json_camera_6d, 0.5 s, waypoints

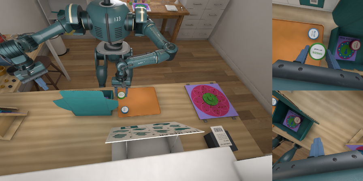R -469 -16 628, 12 71 69, -67 57 -47, 0. L -96 27 794, -7 80 59, -100 -5 -6, 52. Base. Camera 774, 6 -59 -80
{"right": {"position": [-0.469, -0.016, 0.628], "rotation": [0.729, 0.408, -0.549, -0.673, 0.573, -0.468], "gripper": 0.000}, "left": {"position": [-0.096, 0.027, 0.794], "rotation": [0.018, 0.595, -0.804, -0.997, -0.046, -0.057], "gripper": 0.052}, "base": [0.000, 0.000, 0.000]}

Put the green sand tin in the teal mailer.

{"right": {"position": [-0.469, -0.016, 0.628], "rotation": [0.729, 0.407, -0.550, -0.673, 0.573, -0.468], "gripper": 0.000}, "left": {"position": [-0.203, 0.058, 0.767], "rotation": [-0.520, 0.435, -0.735, -0.820, -0.494, 0.288], "gripper": 0.046}, "base": [0.000, 0.000, 0.000]}
